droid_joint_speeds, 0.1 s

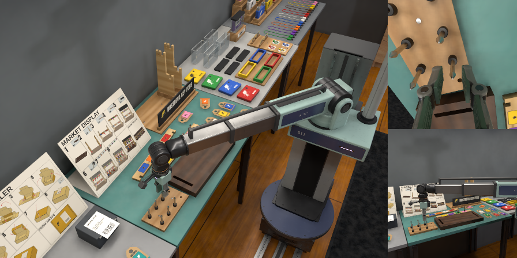R joints 36 89 182 164 0 -89 -22, 700 -478 874, 0 0 -100, -26 -97 0, 26. Torso joints 626. Base. Camera 1497 107 2148, -64 -35 -68, -48 87 0

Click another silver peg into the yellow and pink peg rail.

[-0.01, -0.06, 0.005, 0.005, 0.00, 0.06, 0.01, 0.73, 0.000, 0.000, 0.000, 0.00]
